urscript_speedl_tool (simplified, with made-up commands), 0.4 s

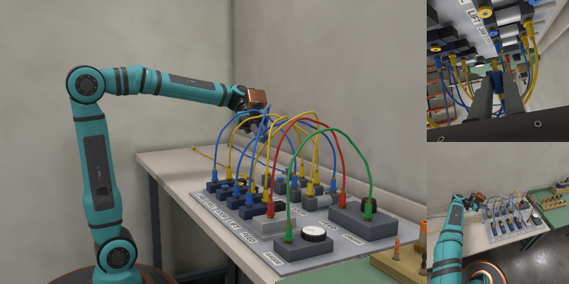R 165 276 1344, 34 51 -79, 92 -1 38, 15. Camera 453, 0 21 98, 100 2 0

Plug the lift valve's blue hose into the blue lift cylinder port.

speedl(in_tool([0.006, 0.000, 0.192, 0.00, -0.21, 0.02]), a=5)
rq_move(255)
